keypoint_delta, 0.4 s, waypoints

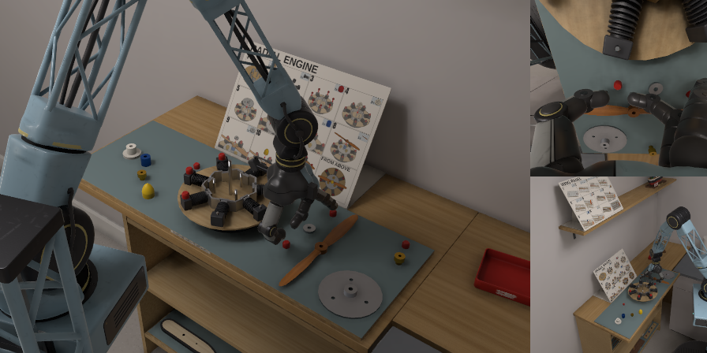R 58 891 1028, 0 100 0, 64 0 77, 27, tips 0 -26 158, 30 122 159, 0 24 160, -30 125 157. Base. Camera 1844, 1 59 81, 100 -1 0

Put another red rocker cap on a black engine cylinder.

R499532500506499508494499493t500506500i500503498m500494500r500500500 B500500500
